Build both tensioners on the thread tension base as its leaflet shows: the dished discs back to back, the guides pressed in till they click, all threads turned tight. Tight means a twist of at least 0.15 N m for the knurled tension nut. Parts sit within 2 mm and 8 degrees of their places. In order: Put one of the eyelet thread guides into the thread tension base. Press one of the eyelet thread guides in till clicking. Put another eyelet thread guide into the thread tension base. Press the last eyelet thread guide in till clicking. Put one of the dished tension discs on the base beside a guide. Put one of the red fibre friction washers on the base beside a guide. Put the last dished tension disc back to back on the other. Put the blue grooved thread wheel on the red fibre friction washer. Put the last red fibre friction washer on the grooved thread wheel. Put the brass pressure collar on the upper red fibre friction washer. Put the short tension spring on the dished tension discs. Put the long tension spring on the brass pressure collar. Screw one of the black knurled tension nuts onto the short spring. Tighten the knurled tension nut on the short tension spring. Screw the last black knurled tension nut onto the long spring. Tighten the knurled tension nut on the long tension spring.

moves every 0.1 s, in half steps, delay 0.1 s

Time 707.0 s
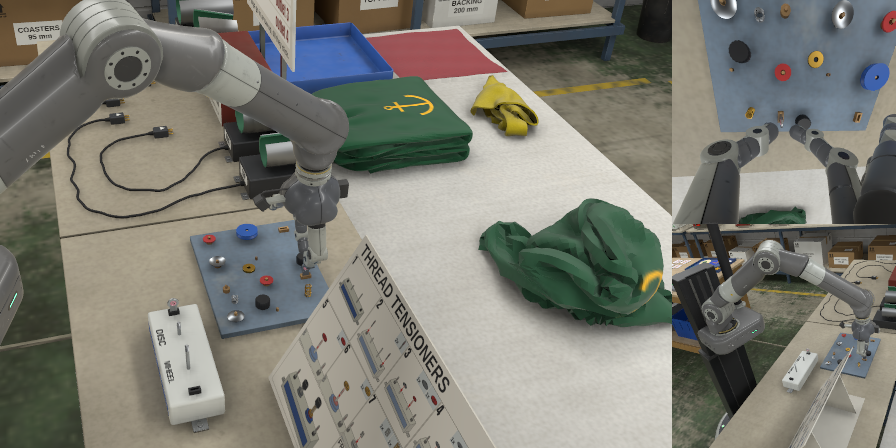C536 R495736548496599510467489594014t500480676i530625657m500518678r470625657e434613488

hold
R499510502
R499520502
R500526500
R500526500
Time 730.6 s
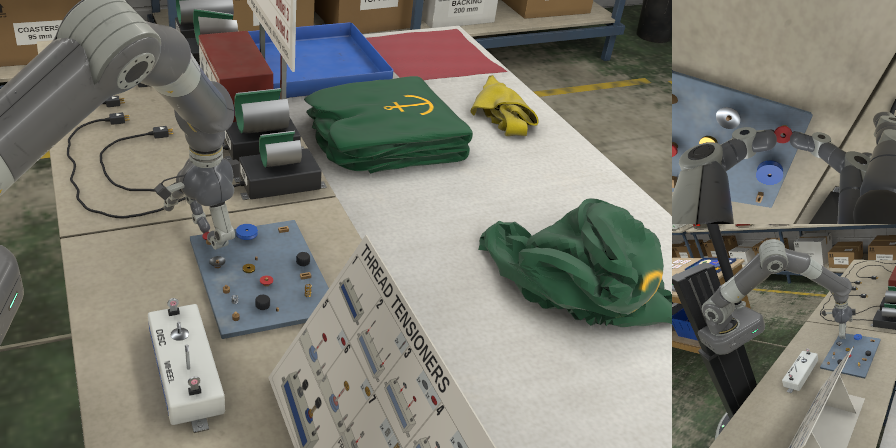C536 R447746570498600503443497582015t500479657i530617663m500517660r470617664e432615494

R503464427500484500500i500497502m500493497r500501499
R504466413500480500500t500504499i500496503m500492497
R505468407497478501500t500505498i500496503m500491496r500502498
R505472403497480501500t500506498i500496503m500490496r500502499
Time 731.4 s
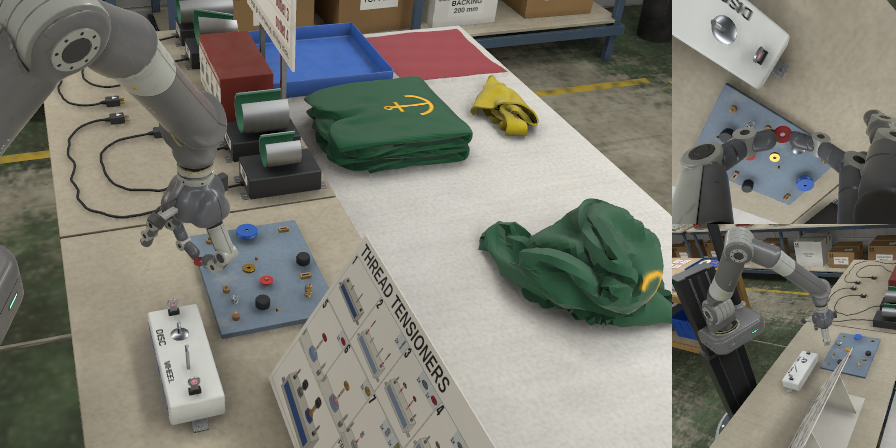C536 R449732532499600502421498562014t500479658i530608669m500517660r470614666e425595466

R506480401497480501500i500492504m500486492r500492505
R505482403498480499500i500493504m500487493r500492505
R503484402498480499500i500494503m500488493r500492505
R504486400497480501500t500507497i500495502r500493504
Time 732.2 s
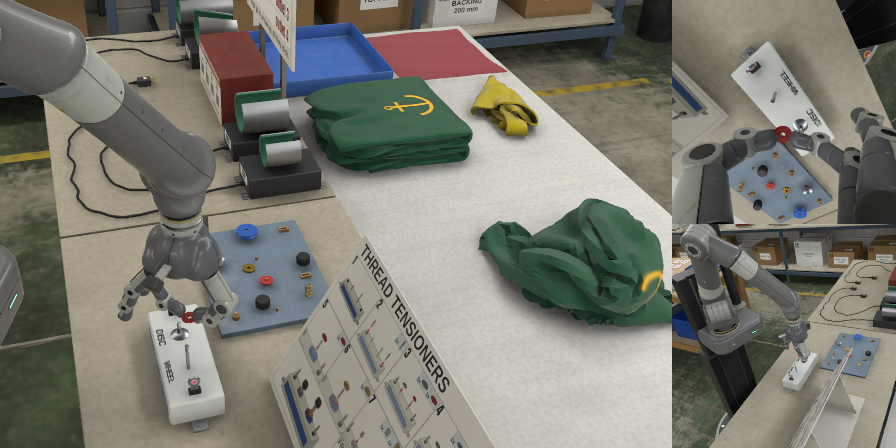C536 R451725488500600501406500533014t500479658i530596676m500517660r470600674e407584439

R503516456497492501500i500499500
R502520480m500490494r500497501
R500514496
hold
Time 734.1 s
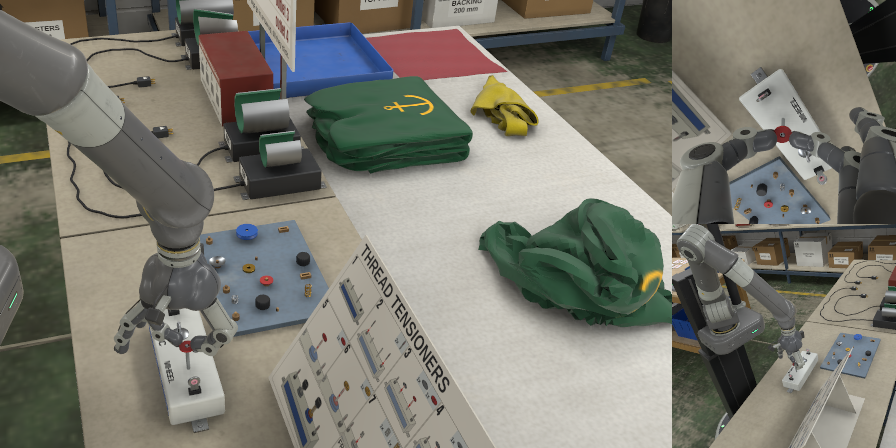C536 R452731480500600500404500528014t500479658i530594676m500517660r470595676e409585435

R500538500
R500542500
R500534500
R500522500t500504499m500492496
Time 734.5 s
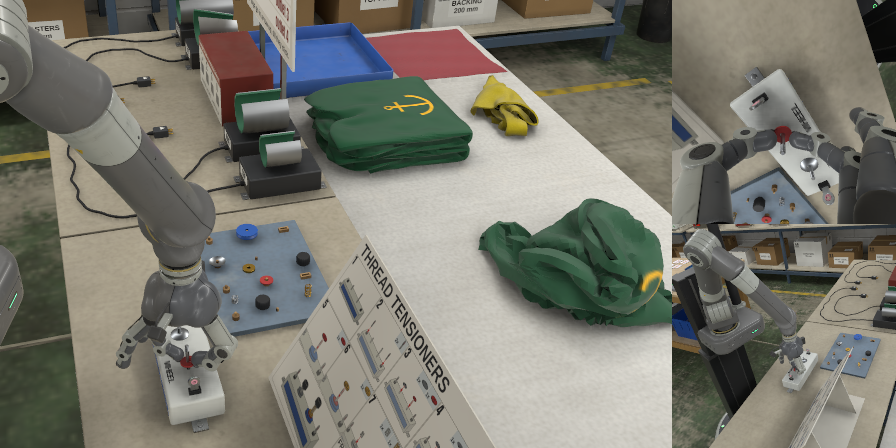C536 R452740480499600500404499528014t500479658i530594676m500517660r470595676e416589436

R500510500t500501500m500497499
Rt500499500m500501500
R500500500500498500500t500498500m500503500
Rt500496500m500504500
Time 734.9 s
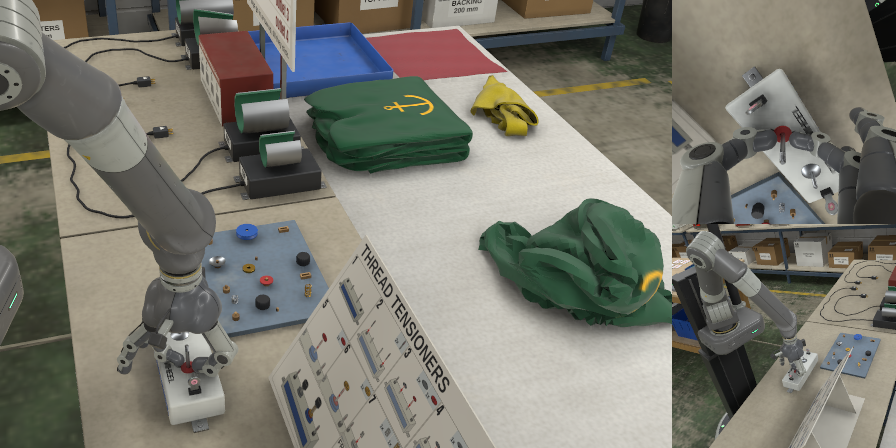C536 R452742480500600500404500528015t500479658i530594676m500517661r470595676e418591437

Rt500494500i500504498m500506500r500504498
Ri500515492m500506500r500515492
Ri500517491r500517491
Rt500499500i500520487r500516490
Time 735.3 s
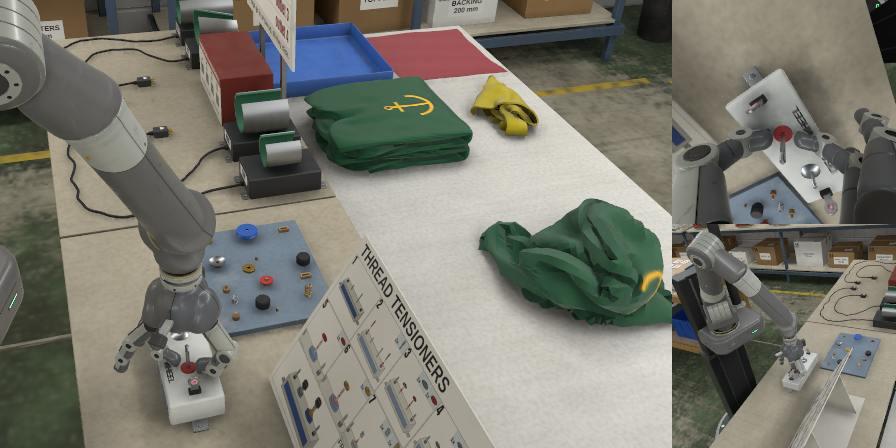C536 R452742480500600500404500527026t500474658i530603672m500523660r470604672e419591437

R500498500i500516489r500515489
R500486500i500511492r500512491
R501472507500502500500t500497500i500507495m500503500r500508493
R499468531500508500500t500496500m500504500r500504497
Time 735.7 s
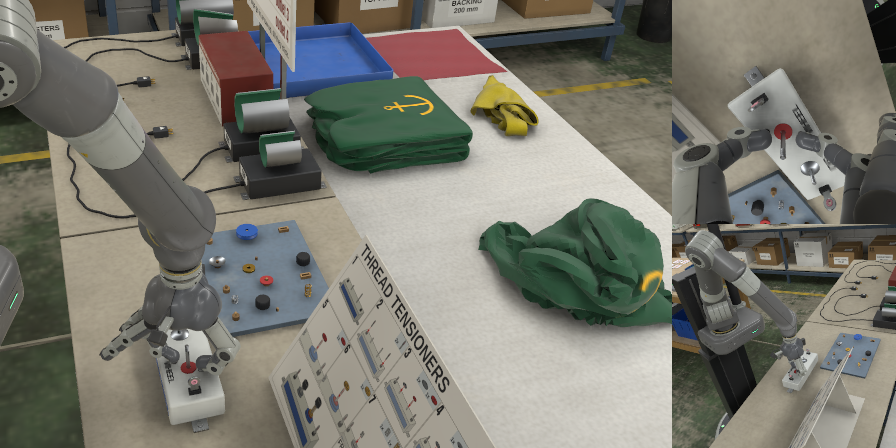C536 R452740480500600500404500528028t500473658i530622659m500525661r470622659e417590437

R501468557500516500500
R503474583500522500500i500501499
R504478598502528501500i500502498
R502484601501528503500
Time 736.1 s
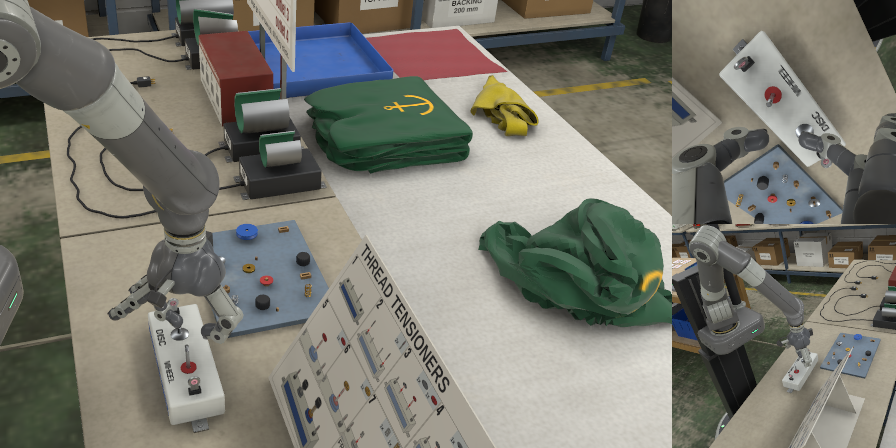C536 R452733495500600500409500541036t500469658i530623659m500528661r470625657e415588442

R503488604501528503500
R502492606502528501500i500503497
R502496606502528501500
R503500604502528501500
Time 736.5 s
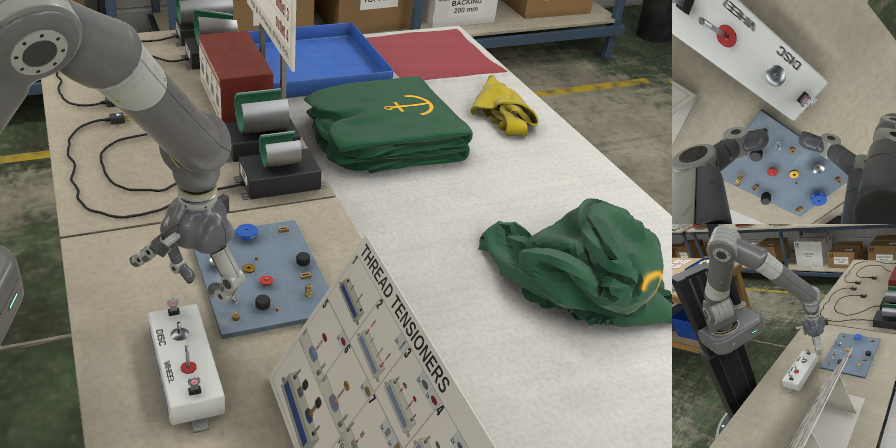C536 R452731518499600501420498560036t500469658i530623659m500529661r470624657e421591454

R503504604502526501500
R504510602503526499500
R503516599503526499500
R502524585503524499500
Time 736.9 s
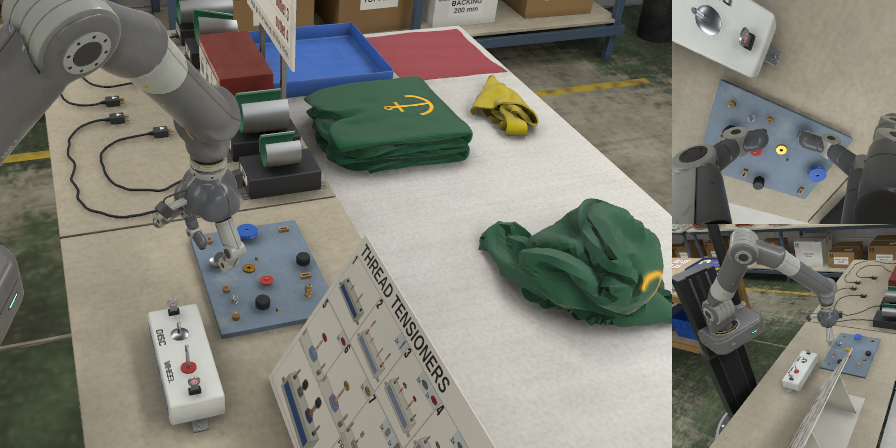C536 R453733541498600502435498576036t500469658i530623659m500529661r470624657e427598469

R502532564503520499500
R500534538503512499500
R500528516503506499500
R501516503
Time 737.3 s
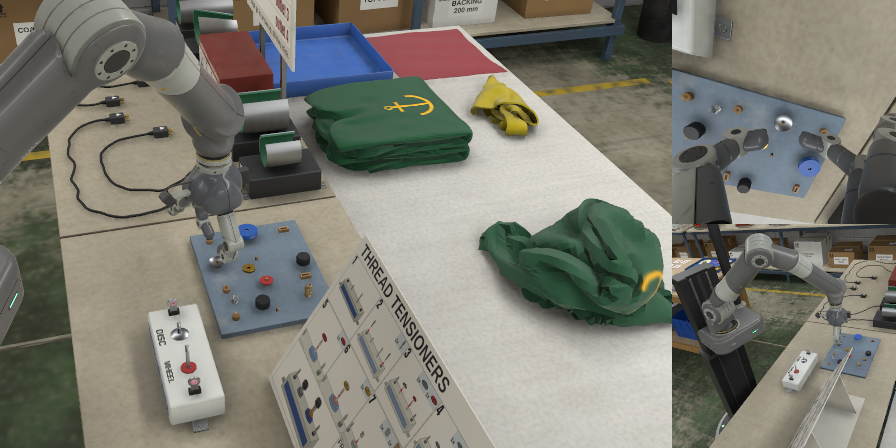C536 R453740554498600502446497584036t500469658i530623659m500529661r470624657e431605481

hold
R501500498
hold
R500502500
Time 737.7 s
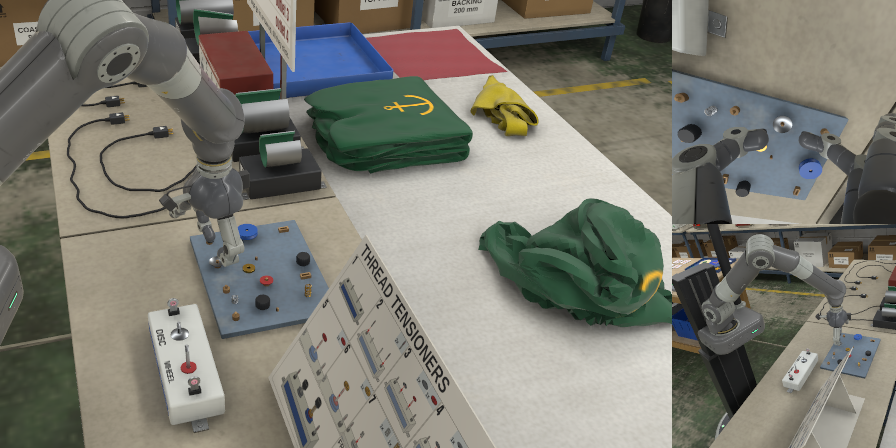C536 R454741554498600503446497584036t500469658i530622659m500529661r470624657e431606482

R500510500
R500520500
R500526500
R501528498
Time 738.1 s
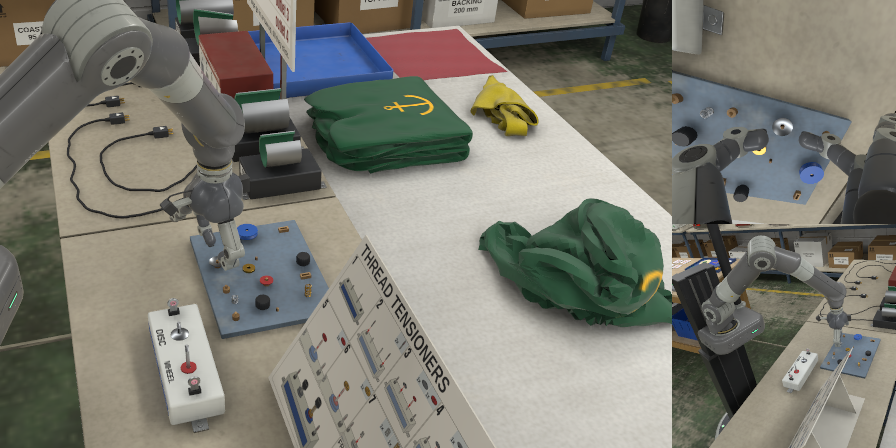C536 R454744554498600503446496584036t500469658i530622659m500529661r470624657e432608482

R501522498
R500516500t500505500i500502498m500495500
Rt500512500m500488500
Rt500504498i500501499m500494497r500499501
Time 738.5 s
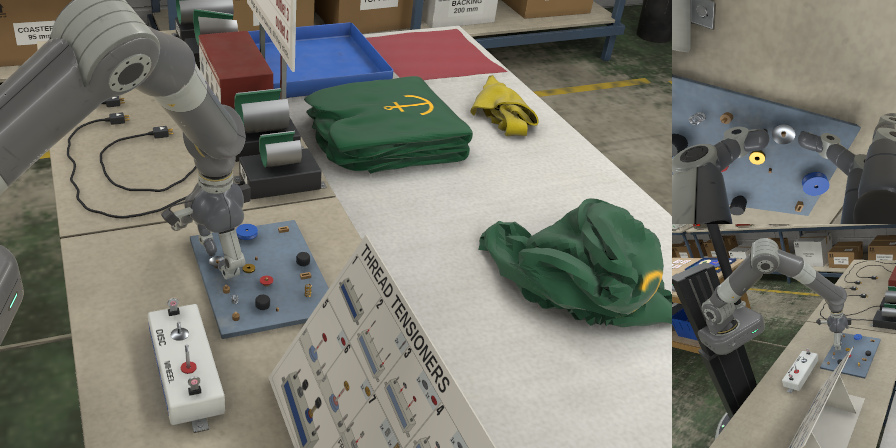C536 R454748554498600503446496584032t500471658i530622659m500526661r470624657e434610484

Rt500501499i500503497m500497499r500500499
Ri500503497m500496498r500500499
Rt500500499i500501499m500494499r500497502
Rt500502501i500504497m500498501r500501499
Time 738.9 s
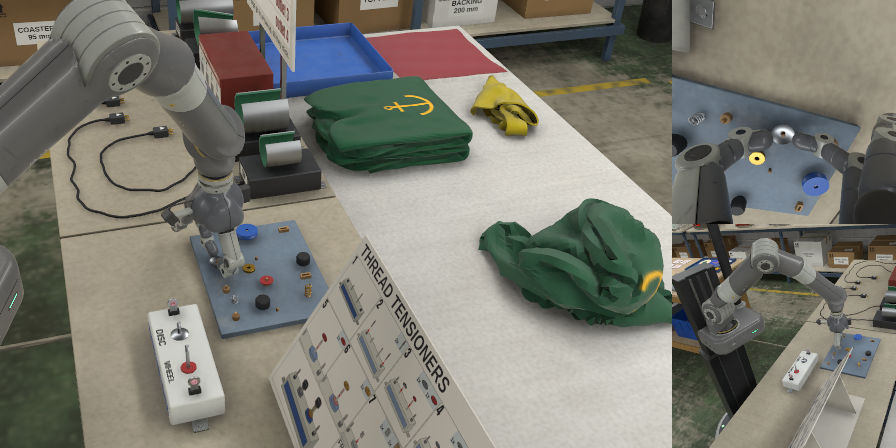C536 R454748554498600503446496584022t500474657i530621660m500520659r470623657e434610484

Rt500505501m500502501
Rt500504499i500503497m500495498r500501500
Ri500498502r500498503
Ri500495504r500495505
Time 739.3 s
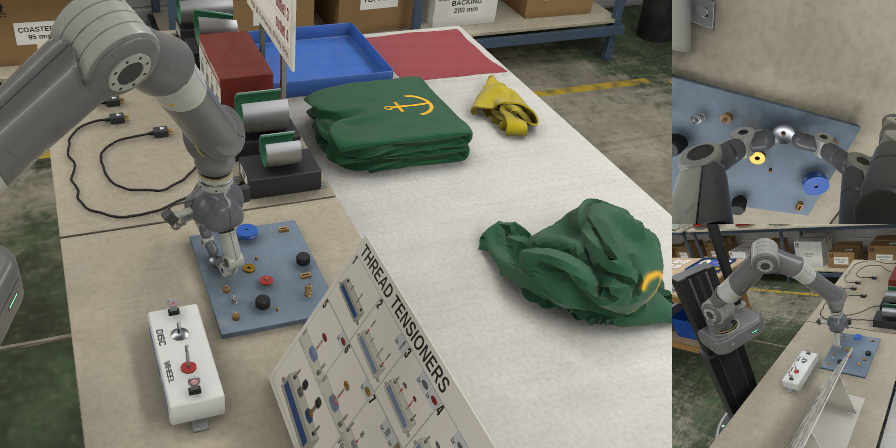C536 R454748554498600503446496584019t500477658i530624658m500520660r470625657e434610484

Rt500502499m500494498
Rr500498502
R498500499t500503499i500497502
hold
hold
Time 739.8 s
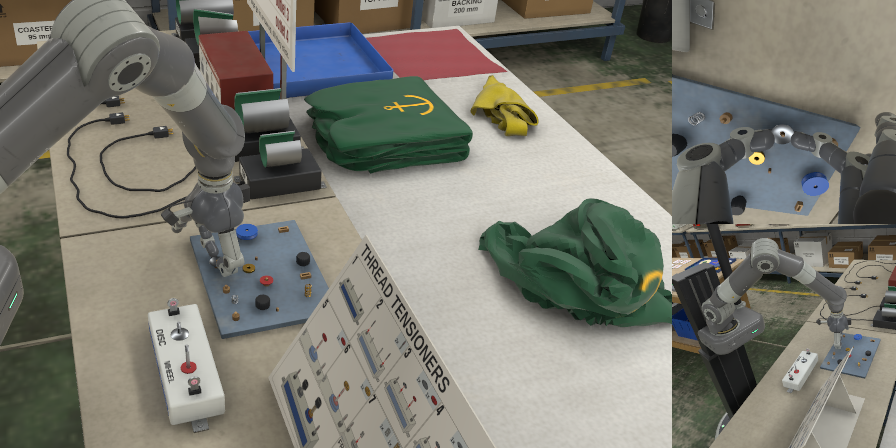C536 R454748554498600503446496584019t500476658i530617663m500519660r470620661e434610484

R499490497i500499501m500494498
R499478490500498500500i500499501
R494470469500496500500r500499500
R492468448500492500500t500504498i500498502m500493496r500499501
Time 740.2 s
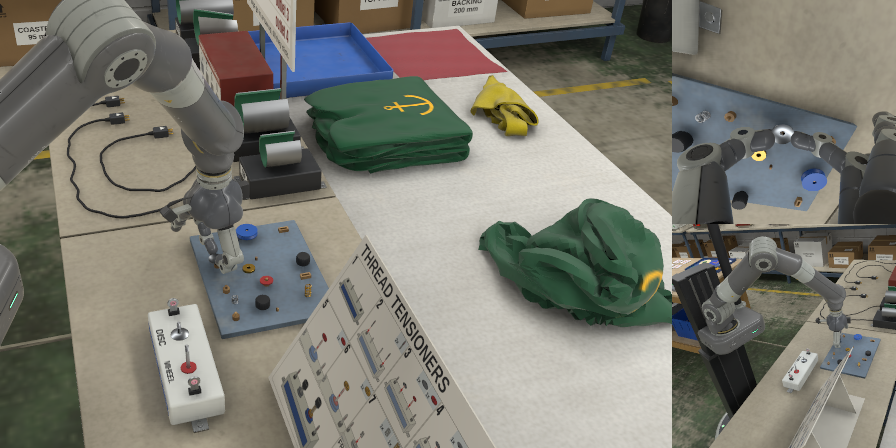C536 R453745553498600503445496583019t500477658i530616664m500519660r470620662e433609483

R490468431498490499500i500497502r500499501
R487468418498488499500i500496502r500501499
R486468413497486501500i500498501m500494497
R486470408497486501500t500503498
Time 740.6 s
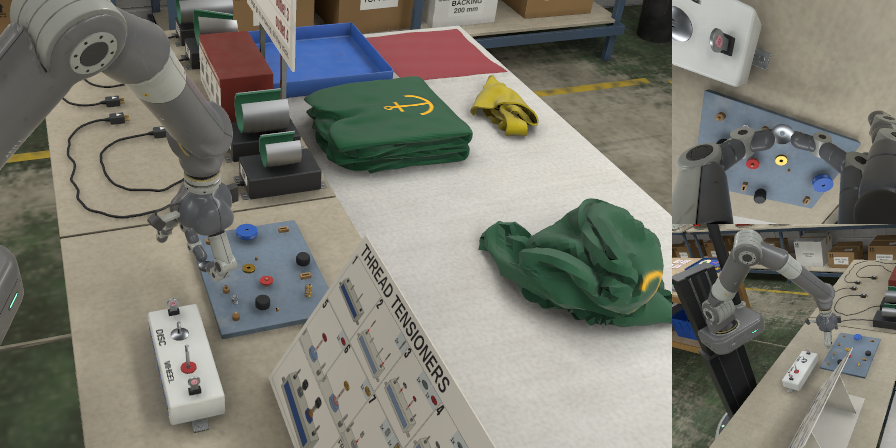C536 R451738536499600503438498578018t500476658i530612667m500518660r470617664e428599472

R486474408497486501500r500499501
R486476408497486501500e464466437
R486480408498486499500
R487484411498486499500i500501500r500501499
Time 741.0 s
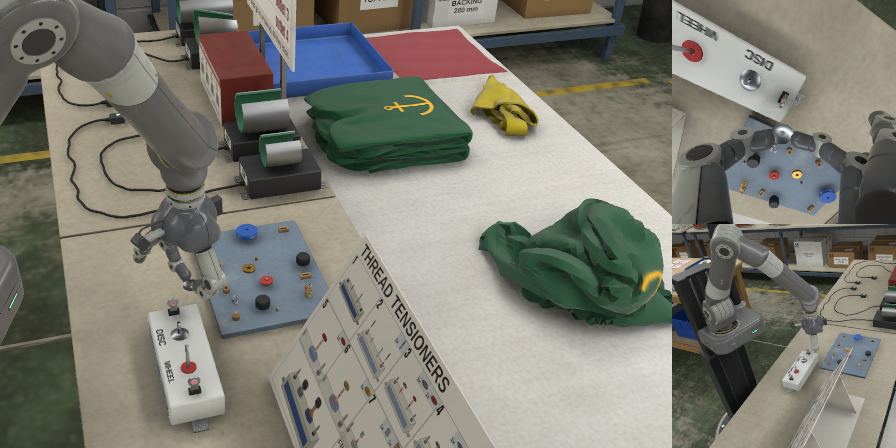C536 R447732516500600501430499571019t500476658i530613666m500518660r470617664e419590458

R488494421497488501500
R490504435497492501500
R493516462i500501499
R497522485
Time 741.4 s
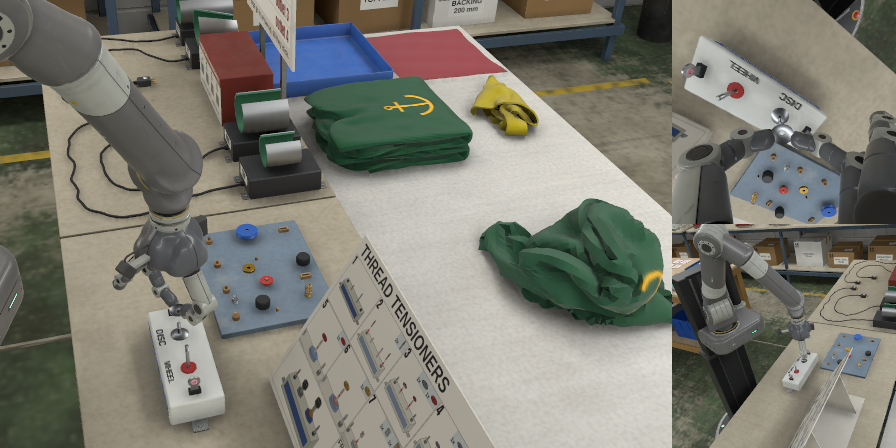C536 R445732500500600501424500565019t500476658i530614666m500518660r470615665e411585449

R499516497
Ri500499500
R498498499500498500500
R500498500
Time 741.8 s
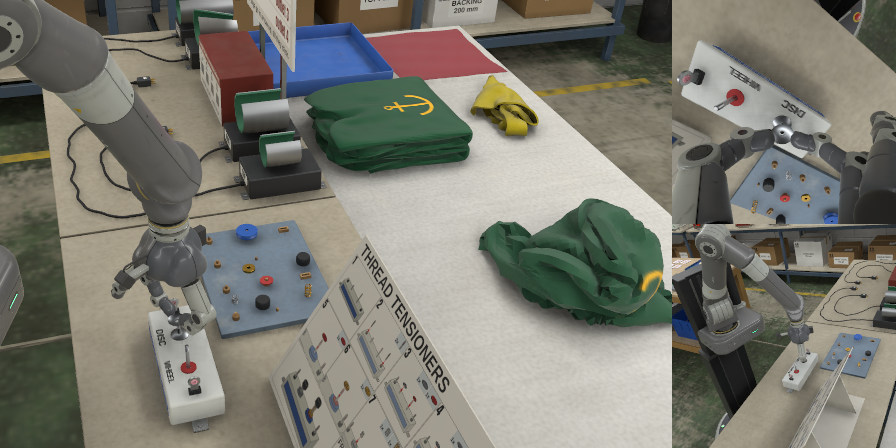C536 R445734499500600500424500565019t500476658i530614665m500518660r470615665e413586449

hold
hold
hold
hold
R500504500
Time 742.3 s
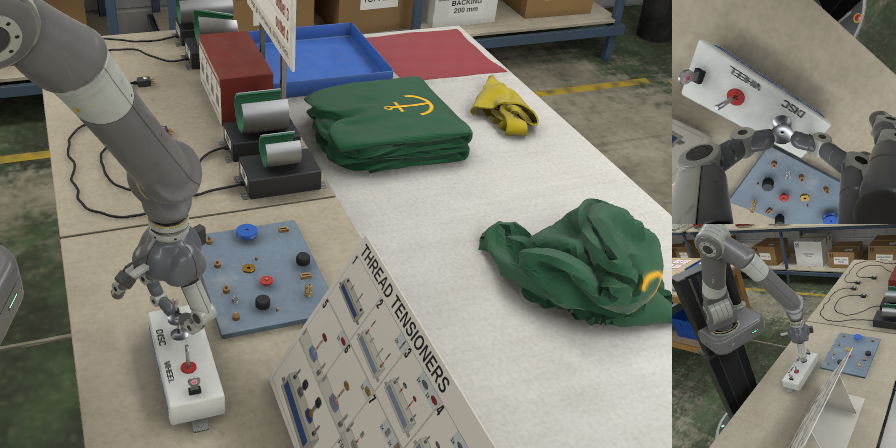C536 R445734499500600500424500565019t500476658i530613665m500518660r470615665e413586449

R500506500
R501508503
R501508503
R500506500
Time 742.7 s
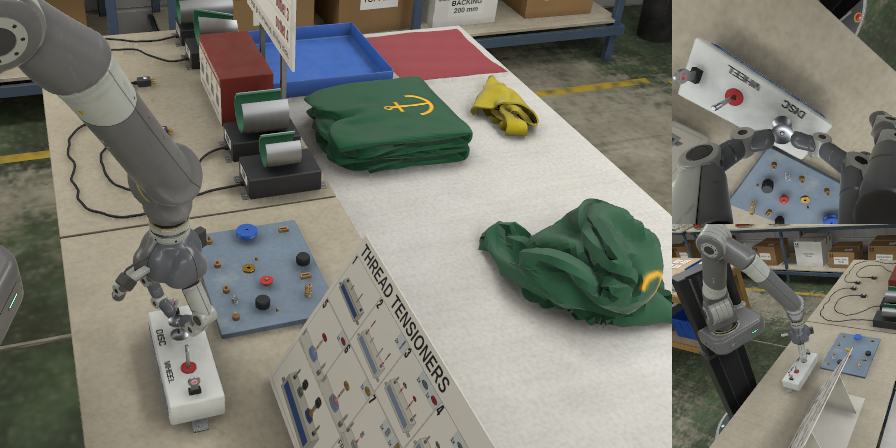C536 R445736499500600500424500565019t500476658i530613665m500518660r470615665e414587449

hold
hold
hold
R498510499
R498520499
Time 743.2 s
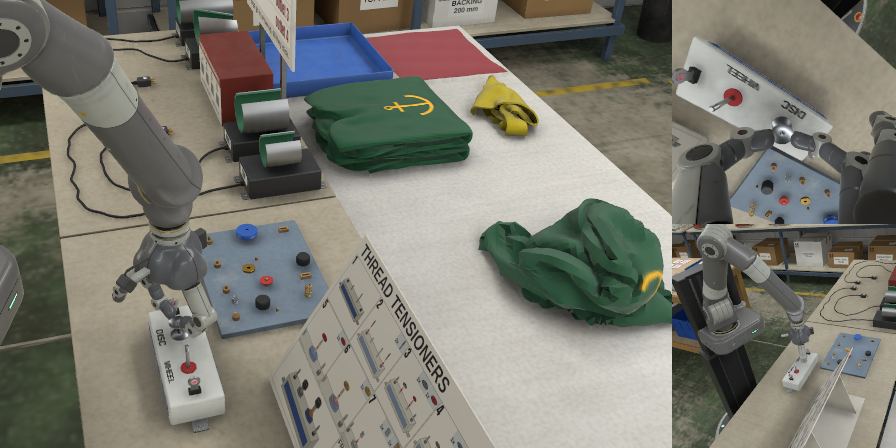C536 R445736499500600500424500565019t500476658i530613665m500518660r470615665e415587450

R498520499
R498514499t500503499m500496498r500503498
R498508499t500501500m500499500r500501499
Rt500499500m500501500r500499500
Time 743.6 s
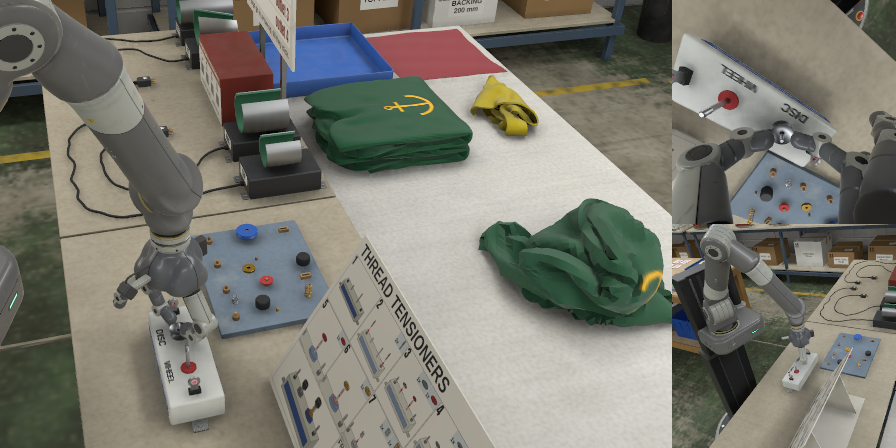C536 R445740499500600500424500565019t500476658i530613665m500518660r470615665e418589451

Rt500498500m500502500r500499501
R500500500t500496500m500504500
Rt500495500i500501500m500506500r500501500
Ri500506496m500507500r500504497
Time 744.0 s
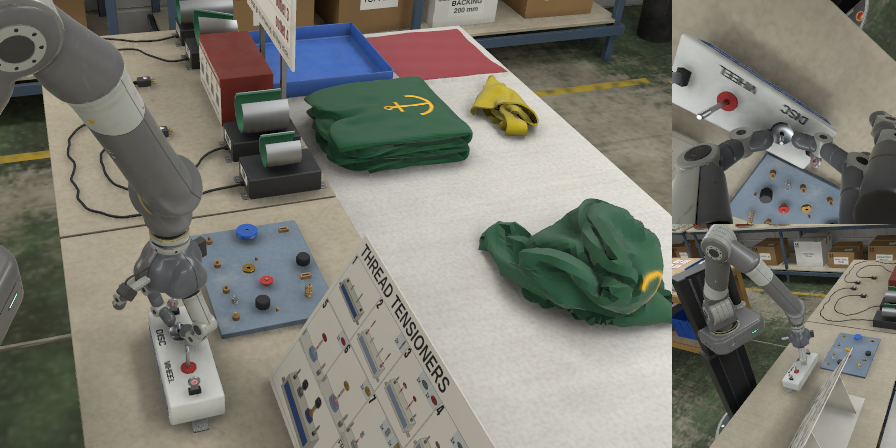C536 R445740499500600500424500565022t500474658i530613665m500520660r470616665e418589451

Ri500508494r500507494
Ri500507494r500507494
R500498500i500506495r500505495
R500486500r500503497
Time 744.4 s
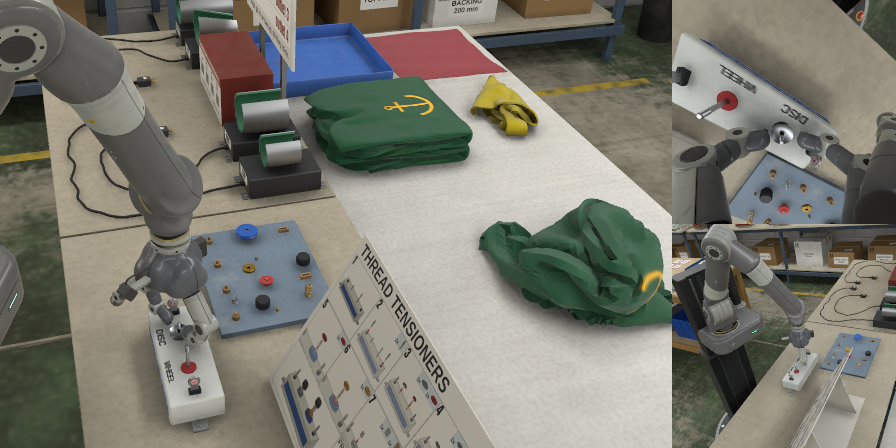C536 R445740499500600500424500565032t500471658i530621660m500527660r470621660e418589451

R501470503t500497500m500504500r500502498
R503456515500502500500t500493501m500508501
R509448534500506500500r500501499
R518454564500510500500
